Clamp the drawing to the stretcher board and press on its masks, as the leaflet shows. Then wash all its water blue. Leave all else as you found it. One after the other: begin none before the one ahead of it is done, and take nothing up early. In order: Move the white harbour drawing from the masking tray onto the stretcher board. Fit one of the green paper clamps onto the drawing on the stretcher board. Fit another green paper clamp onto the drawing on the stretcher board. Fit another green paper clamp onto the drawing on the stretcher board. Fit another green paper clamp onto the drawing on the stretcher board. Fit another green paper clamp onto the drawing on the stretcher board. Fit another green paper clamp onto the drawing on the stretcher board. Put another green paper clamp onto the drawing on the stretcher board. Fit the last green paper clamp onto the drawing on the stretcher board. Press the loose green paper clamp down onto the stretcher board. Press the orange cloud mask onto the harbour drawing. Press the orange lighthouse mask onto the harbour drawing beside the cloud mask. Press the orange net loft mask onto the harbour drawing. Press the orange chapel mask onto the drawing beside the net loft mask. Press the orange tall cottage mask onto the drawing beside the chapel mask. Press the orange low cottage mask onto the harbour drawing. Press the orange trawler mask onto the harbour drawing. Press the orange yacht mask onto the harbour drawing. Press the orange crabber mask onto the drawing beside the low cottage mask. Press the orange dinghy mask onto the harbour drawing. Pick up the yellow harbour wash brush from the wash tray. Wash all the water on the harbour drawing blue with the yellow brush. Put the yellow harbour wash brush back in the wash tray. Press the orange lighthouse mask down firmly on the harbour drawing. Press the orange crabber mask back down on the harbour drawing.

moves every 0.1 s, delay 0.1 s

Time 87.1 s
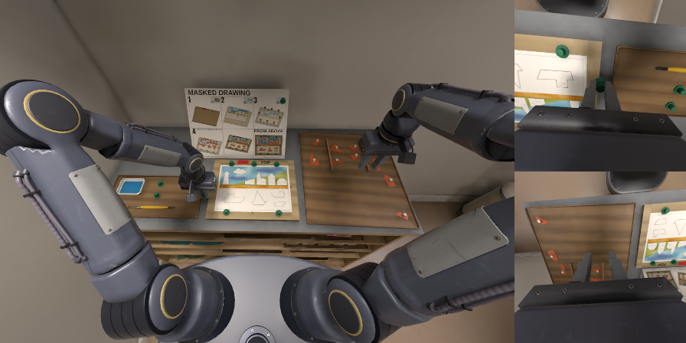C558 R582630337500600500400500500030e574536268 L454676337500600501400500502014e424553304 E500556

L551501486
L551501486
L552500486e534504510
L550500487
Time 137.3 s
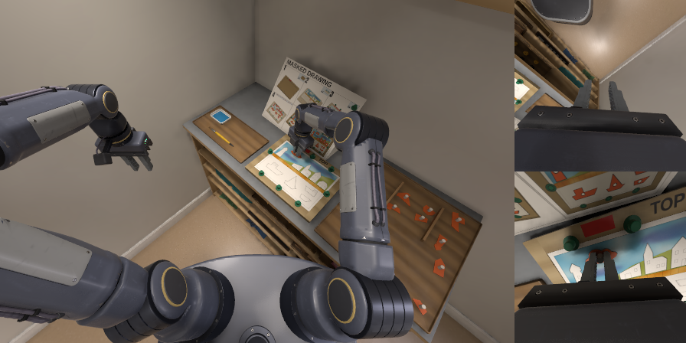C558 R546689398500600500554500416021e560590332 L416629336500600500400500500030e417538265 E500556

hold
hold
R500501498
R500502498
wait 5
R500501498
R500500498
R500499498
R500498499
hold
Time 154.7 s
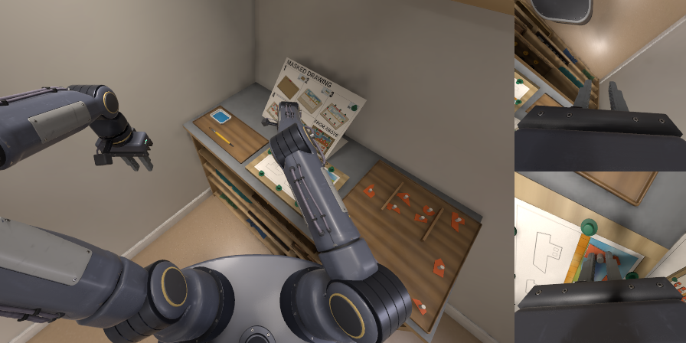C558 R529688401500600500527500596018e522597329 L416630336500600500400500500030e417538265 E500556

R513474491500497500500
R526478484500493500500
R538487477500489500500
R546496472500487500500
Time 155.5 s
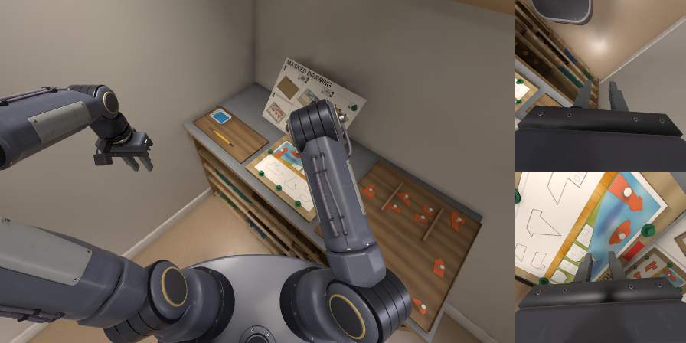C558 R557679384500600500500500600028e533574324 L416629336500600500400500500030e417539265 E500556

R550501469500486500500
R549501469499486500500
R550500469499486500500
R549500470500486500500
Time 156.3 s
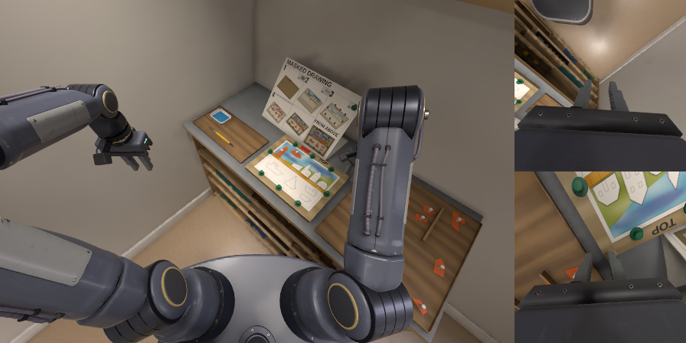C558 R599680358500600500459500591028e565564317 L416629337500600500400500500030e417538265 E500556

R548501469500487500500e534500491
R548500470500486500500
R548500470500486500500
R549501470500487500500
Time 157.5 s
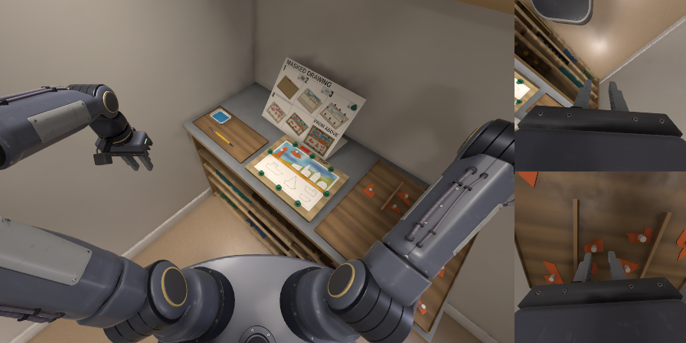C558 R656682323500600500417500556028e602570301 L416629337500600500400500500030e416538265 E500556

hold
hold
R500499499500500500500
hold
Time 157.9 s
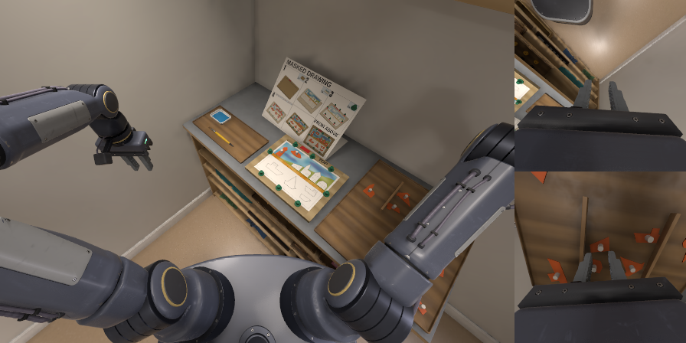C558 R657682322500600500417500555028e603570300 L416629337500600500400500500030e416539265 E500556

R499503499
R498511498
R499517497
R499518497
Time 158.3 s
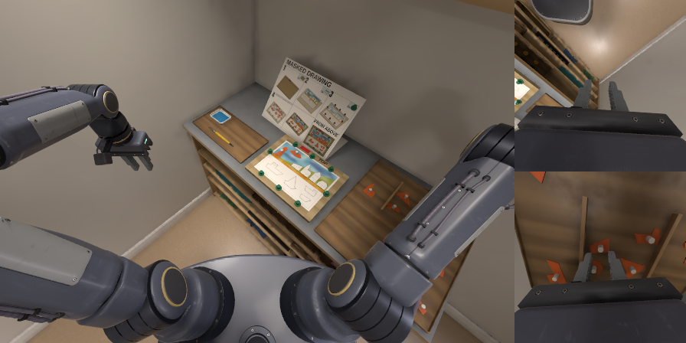C558 R657685322500600500416500555028e605573301 L416629337500600500400500500030e417539265 E500556

R499516499
R499513499
R499509499
R500503499
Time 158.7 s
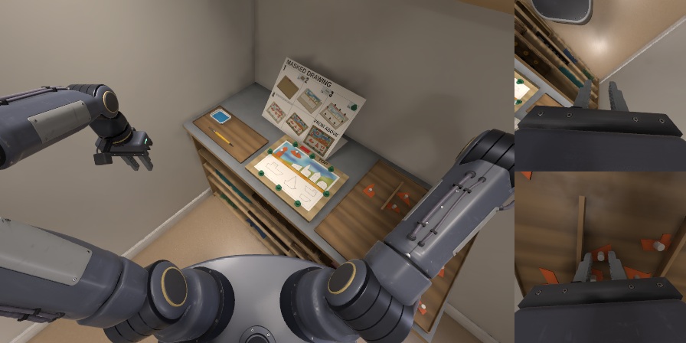C558 R657692322500600500416500555028e606577302 L416629337499600500400499500030e416538265 E500556

hold
hold
R499499499500500500472
hold
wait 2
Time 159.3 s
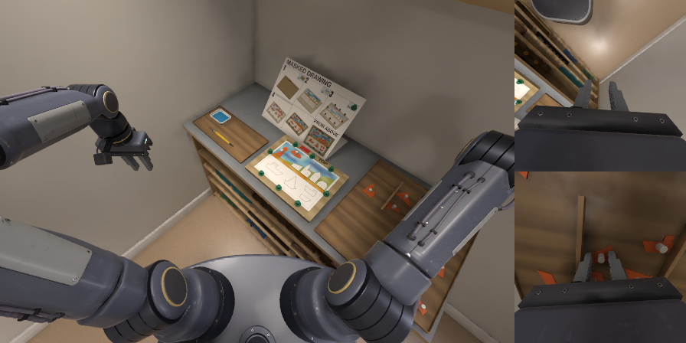C558 R657692322500600500416500555028e606577302 L416629337499600500400499500030e416538265 E500556

hold
hold
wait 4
R499499500
hold
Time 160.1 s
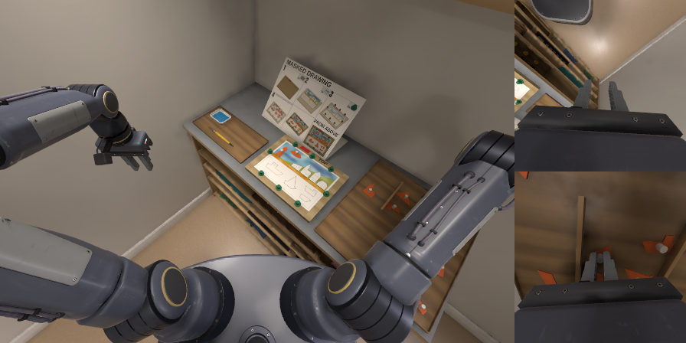C558 R657692322500600500416500555011e606577302 L416629337499600500400499500030e416538265 E500556

hold
R499499499
hold
R499497499
R499488499
R498476500500499500500
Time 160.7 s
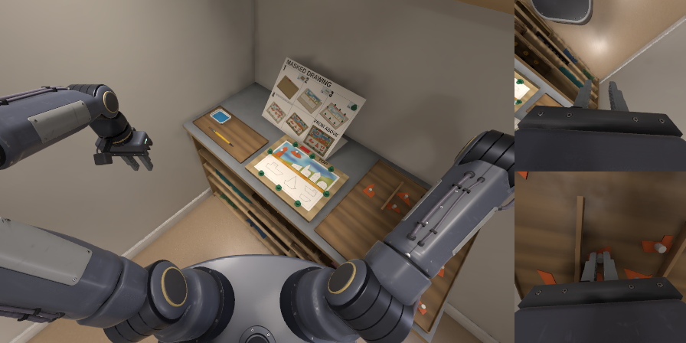C558 R656690322500600500416500555011e605575302 L416629337499600500400499500030e416538265 E500556

R493468503500495500500e487479497
R485467507500490500500e483476497
R471478514500479500500e481478498
R458491520500469500500
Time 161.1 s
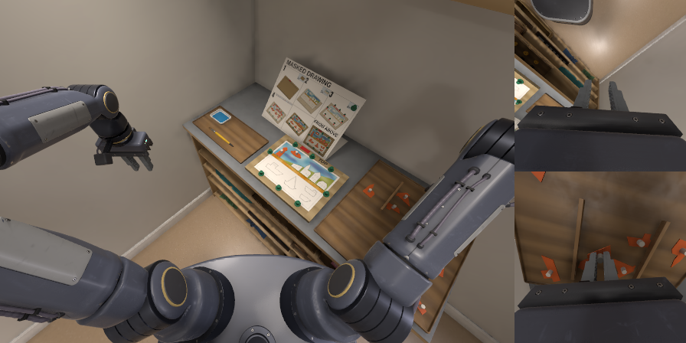C558 R652679324501600500411500546011e601568301 L416629337499600500400499500030e416539265 E500556

R451499524500464500500
R451500524500463500500
R451500524500464500500
R452500524500465500500
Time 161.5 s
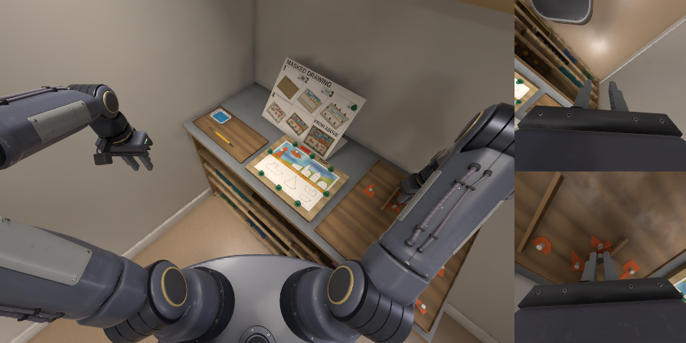C558 R632679334501600500400501494011e593561301 L416629337499600500400499500030e417539265 E500556

R452500524500464501500
R452501524500464501500
R452501524500464500500
R452500524500465500500
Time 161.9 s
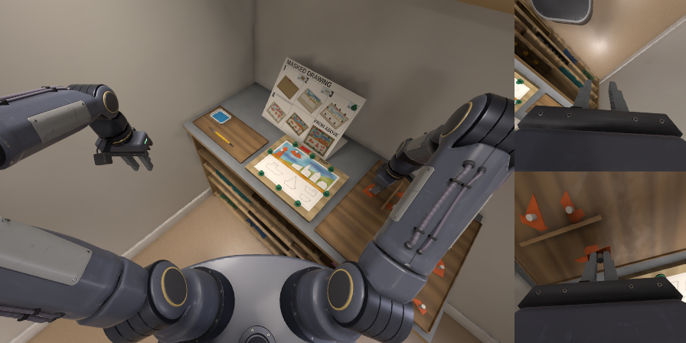C558 R612679345500600500417500444011e587559303 L416629337499600500400499500030e417538265 E500556

R452500523500465500500
R452500523500465500500
R453500524500465500500e482504513
R452500525501464500500e482506514
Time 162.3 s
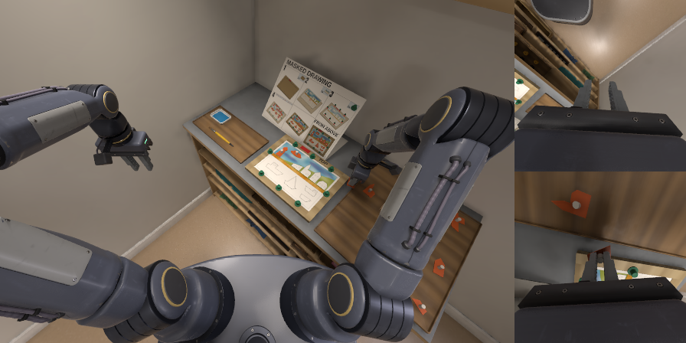C558 R589679357500600500463500407011e579560309 L416629337499600500400499500030e417538265 E500556

R452501524501464500500e484507514
R453500523500464500500e485509515
R453500523500464500500
R452500524500465501500
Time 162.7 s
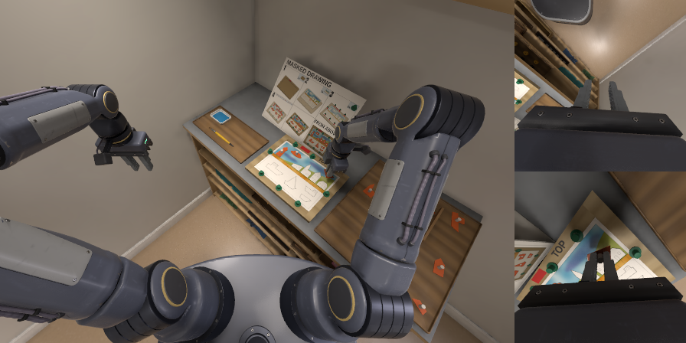C558 R571680366501600500510500400011e574562313 L416629337500600500400500500030e417538265 E500556

R452500524500465501500
R454500523500466500500
R460500520501470500500
R470500515501477500500
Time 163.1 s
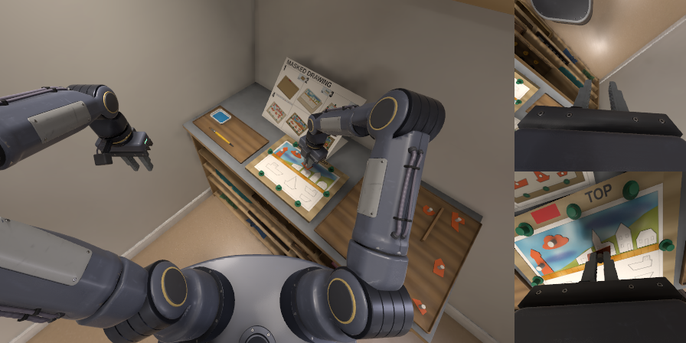C558 R549680378501600500562500421011e566569321 L416630336500600500400500500030e417538265 E500556

R483500508500487501500
hold
hold
hold
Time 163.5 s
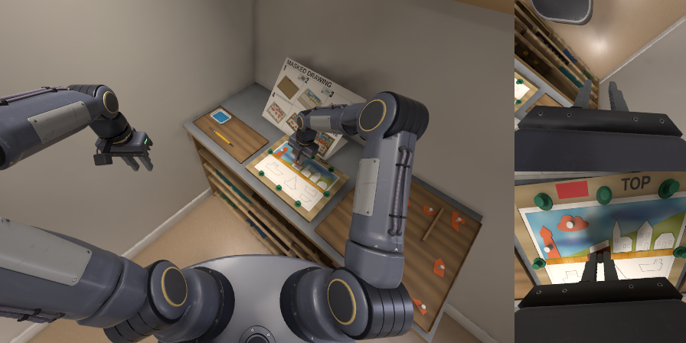C558 R544680380500600500570500429011e564572323 L416629336500600500400500500030e417538265 E500556

hold
hold
hold
R501500499
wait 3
R500507499
R499514499
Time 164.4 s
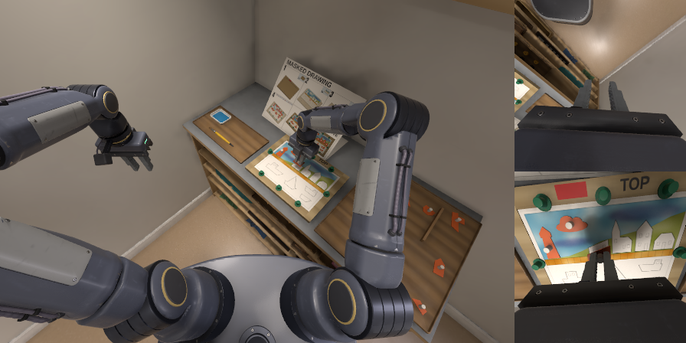C558 R545681380500600500570500429011e564572323 L416629336500600500400500500030e417538265 E500556

R500516500
R500513500
R500510499
R500507499500500500510
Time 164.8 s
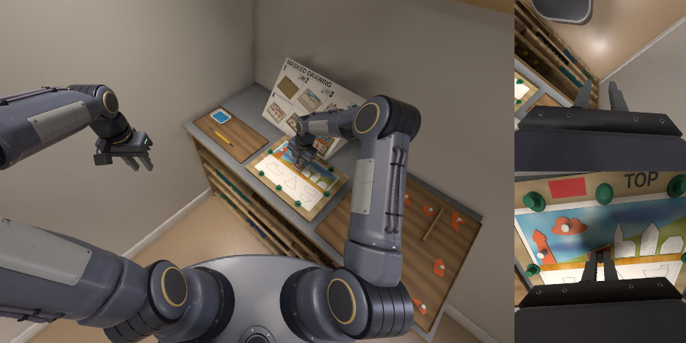C558 R544687380500600500570500429011e564575325 L416629336500600500400500500030e417538265 E500556

R501503499500500500508
hold
hold
hold
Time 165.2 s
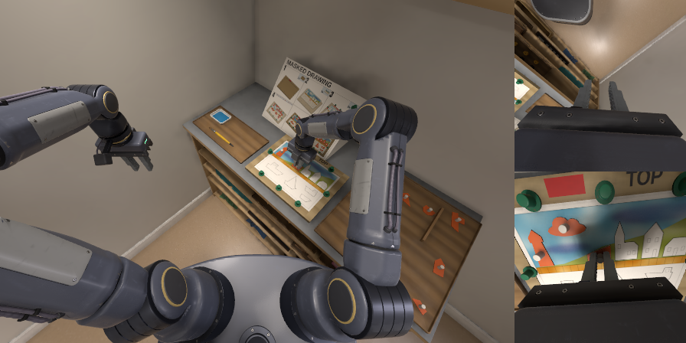C558 R544689380500600500570500429011e564577326 L416629336500600500400500500030e417538265 E500556

hold
hold
R500500499
R500502499
hold
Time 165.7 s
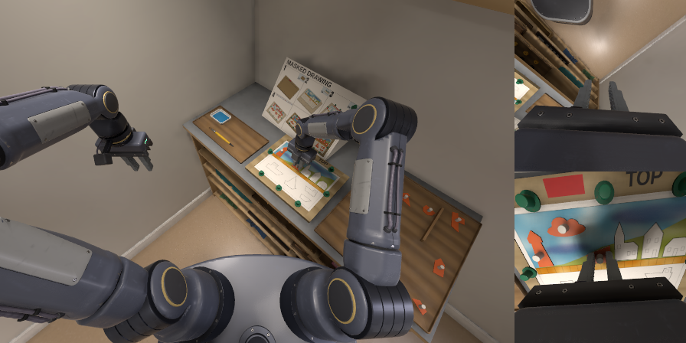C558 R544689380500600500570500429018e564577326 L416629336500600500400500500030e417538265 E500556

hold
hold
R500501499
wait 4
R500500499
R500499500
hold
hold
hold
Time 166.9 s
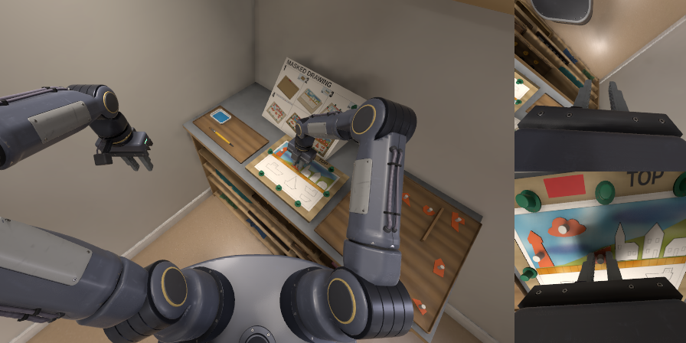C558 R544689380500600500570500429018e564577326 L416629336500600500400500500030e417538265 E500556

R501501498
hold
R501502498
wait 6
R501501498
hold
R501500499
R501498499
R501494499
R500484499
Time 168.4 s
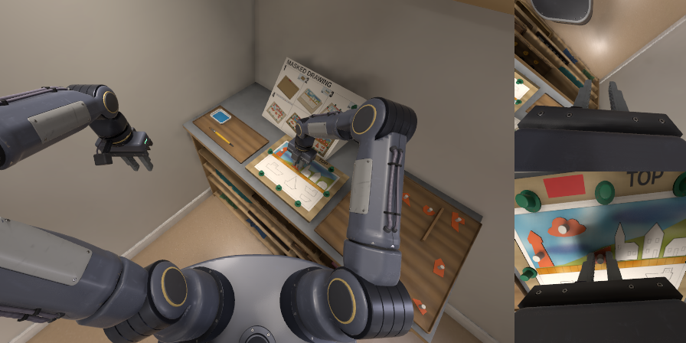C558 R545689380500600500570500429019e564577326 L416629336500600500400500500030e417538265 E500556

R502476498501501499510
R514475493501506499500
R528480488500512500500
R542489483500518500500
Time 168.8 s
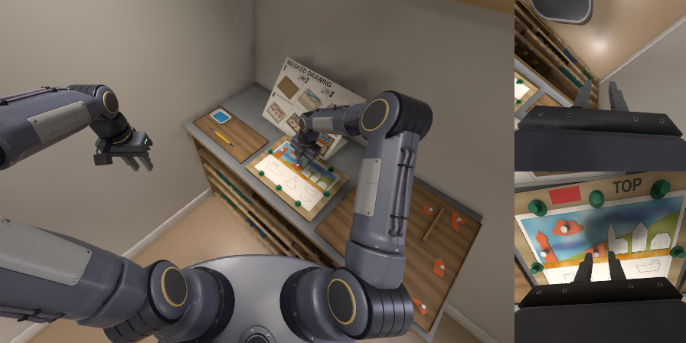C558 R550679378501600500564500423029e567569321 L416629336500600500400500500030e417538265 E500556

R551498480500522500500e520488486
R553502478500523500500e520491487
R556503477500524500500e522493487
R555503478500524500500e522496487
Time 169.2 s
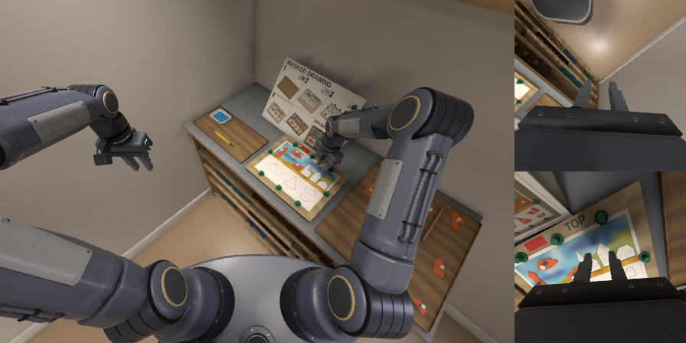C558 R572679369501600500535500406029e576564314 L416630337500600500400500500030e417538265 E500556

R555502478500524500500e522498487
R554502478500524500500e521499488
R554502478500524500500e521500489
R554503477500524500500e521502489
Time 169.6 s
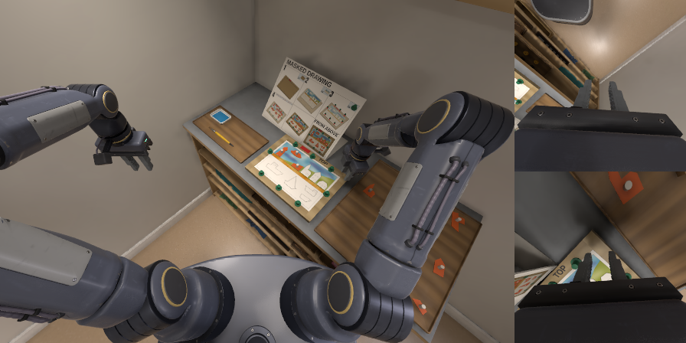C558 R596680360500600500499500400029e585563309 L416629337500600500400500500030e417538265 E500556

R551503478500522500500e519503490
R545502481500520500500
R537501485500516500500
R520500492500509500500
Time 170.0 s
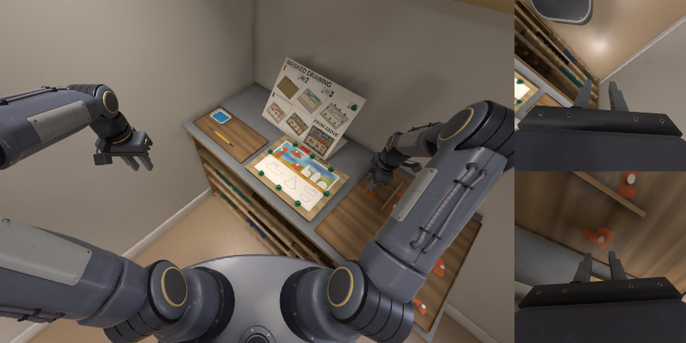C558 R613682353500600500472500404029e591564305 L416629337500600500400500500030e417538265 E500556

hold
hold
hold
hold
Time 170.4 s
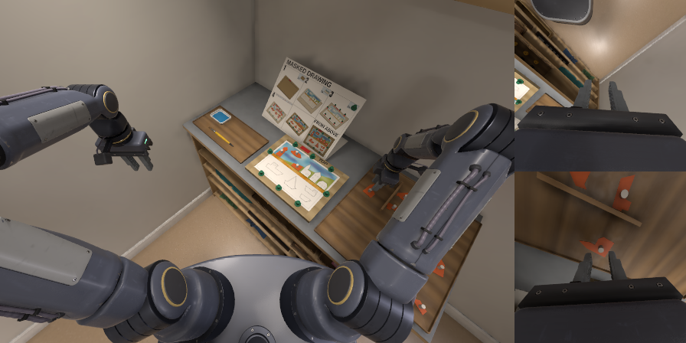C558 R617682352500600500467500406029e593565304 L416629337500600500400500500030e417538265 E500556

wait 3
R499508498
R499516497
R499519497
R499516498
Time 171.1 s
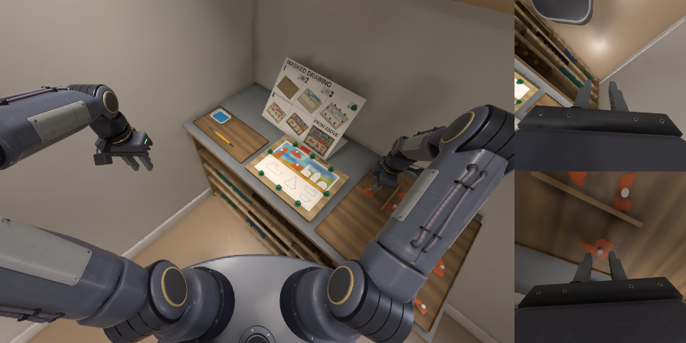C558 R616685351500600500467500406029e594567306 L416629337500600500400500500030e417538265 E500556

R499514498
R500511499
R500506499
hold
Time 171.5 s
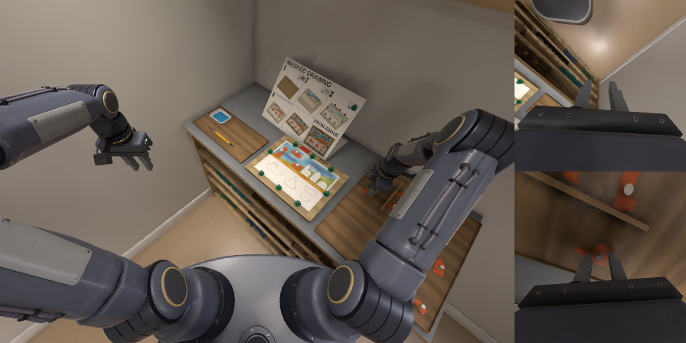C558 R616692351500600500467500406029e595571308 L416629337500600500400500500030e417538265 E500556

hold
R500499499500500500471
hold
hold
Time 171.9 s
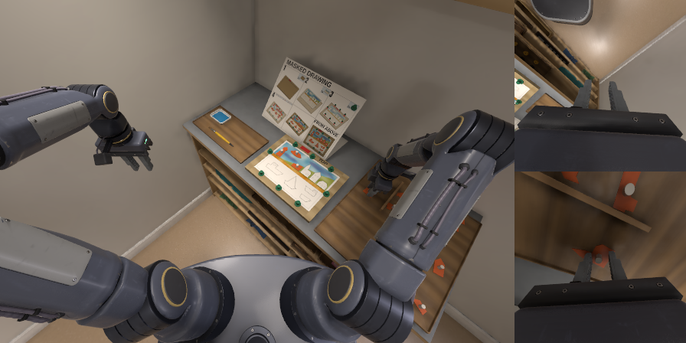C558 R616692351500600500467500406023e595571308 L416629337500600500400500500030e417538265 E500556

hold
hold
hold
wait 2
R499488499
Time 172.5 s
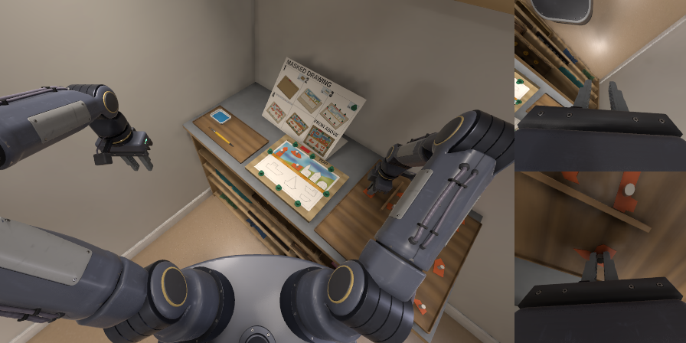C558 R616692351500600500467500406010e595571308 L416629337500600500400500500030e417538265 E500556

R498476500
R493468502
R485467504500499500500
R470479509500498500500
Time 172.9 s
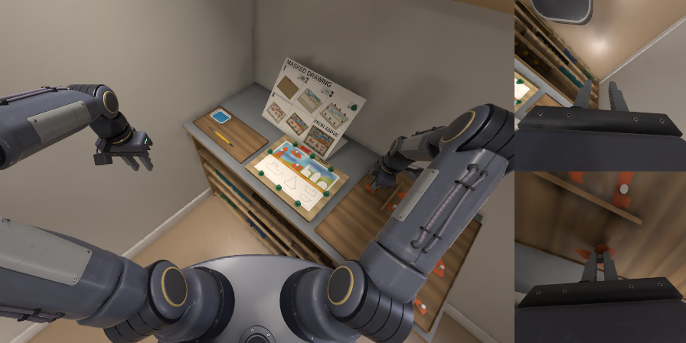C558 R614682352500600500467500405010e593565305 L416629337499600500400499500030e417538265 E500556

R457492514500497500500
R451500517500497500500
R451501517500497500500
R451501516500496500500
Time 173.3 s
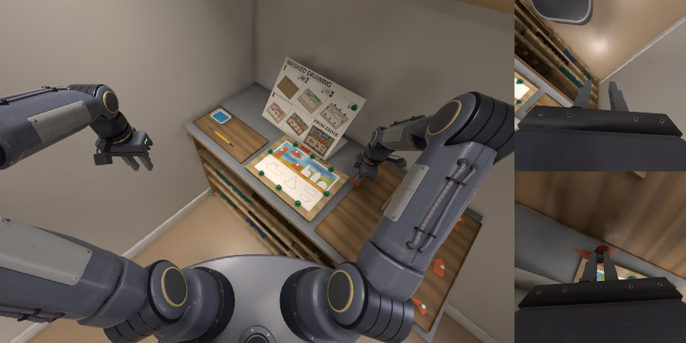C558 R596679358500600500471500404010e585561307 L416629337499600500400499500030e417538265 E500556

R451501516500496500500
R450501517500497500500e471503515
R449501517500497501500e469504515
R451501516500497501500e472505513
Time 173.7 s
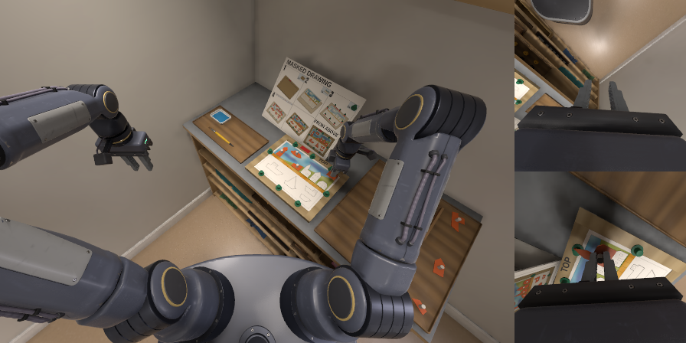C558 R573680366500600500477500403010e571562315 L416629337500600500400500500030e417538265 E500556

R452501516500497500500
R459500514501497500500
R469500510501497500500
R482500506
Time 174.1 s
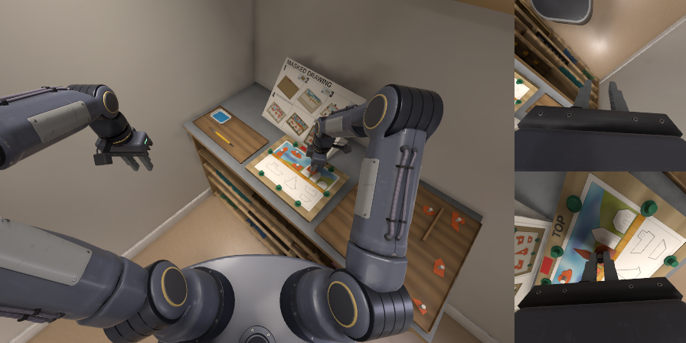C558 R555680373500600500481500402010e561564319 L416629337500600500400500500030e417538265 E500556

hold
hold
R501499499
hold
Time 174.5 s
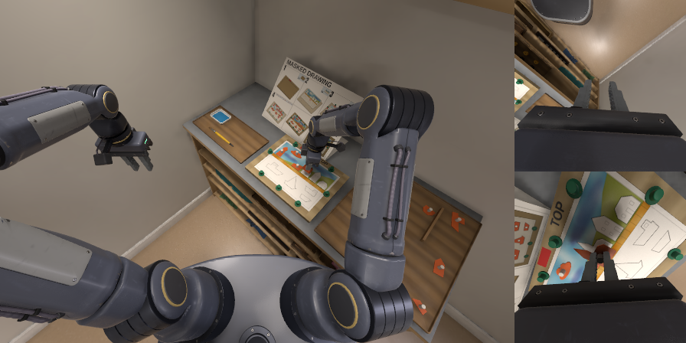C558 R553680373500600500482500402010e560565319 L416629337500600500400500500030e417538265 E500556

hold
R501499499
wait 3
R501508500
R501516501500501500500
R501517501
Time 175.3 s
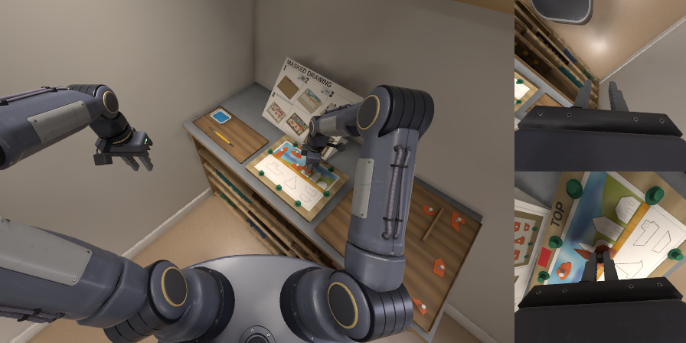C558 R554682373500600500482500402010e560566320 L416629337500600500400500500030e417538265 E500556

R500513500
R500509499
R500507499500500500510
R501504499500500500508
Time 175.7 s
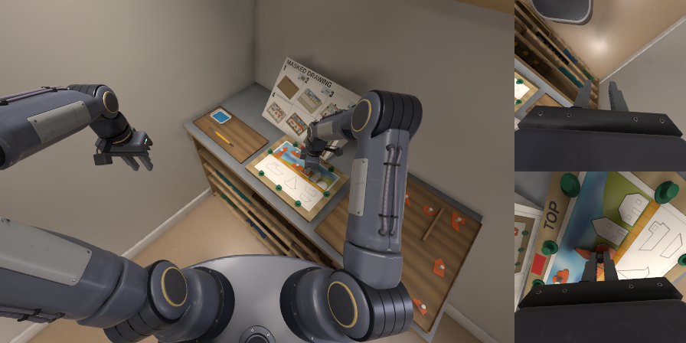C558 R554688374500600500481500402010e560570322 L416629336500600500400500500030e417538265 E500556

hold
hold
hold
R500500499
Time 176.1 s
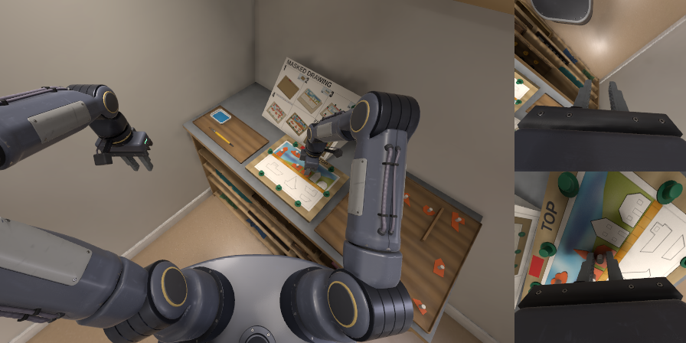C558 R554689374500600500481500402019e560571323 L416629337500600500400500500030e417538265 E500556

R500501499
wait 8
R500500500
R500499500
hold
R500500499
R500501498
R500502498
hold
hold
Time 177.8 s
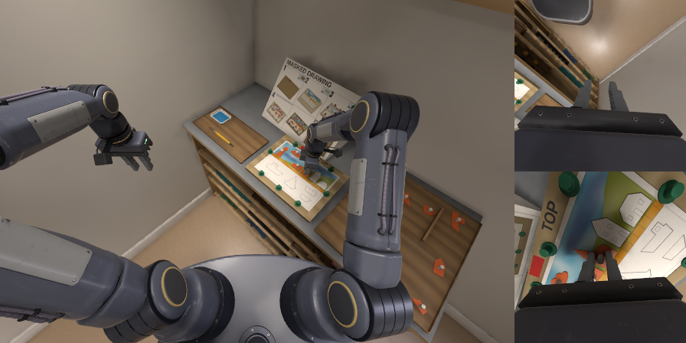C558 R554689374500600500481500402018e560571323 L416629337500600500400500500030e417538265 E500556

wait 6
R500501498
R500500498
R500498499
R500494499
R501485499
R502477497500500500510
R510475489500502500500
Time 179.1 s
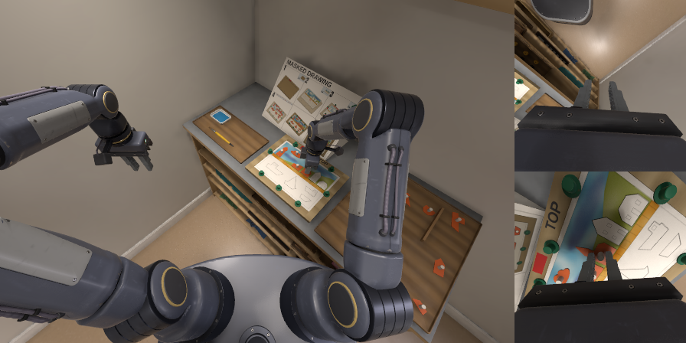C558 R554684373500600500481500402018e560567321 L416629336500600500400500500030e417538265 E500556

R521479480500505500500
R533488470500509500500
R539497463500511500500
R541501460499511500500
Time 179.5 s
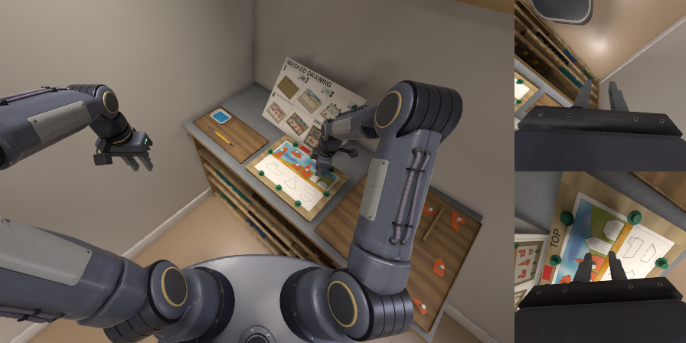C558 R564678364501600500472500404028e565560315 L416629336500600500400500500030e417538265 E500556

R542501460499511500500
R542501460500511500500
R542501459500511500500
R541501460500510500500
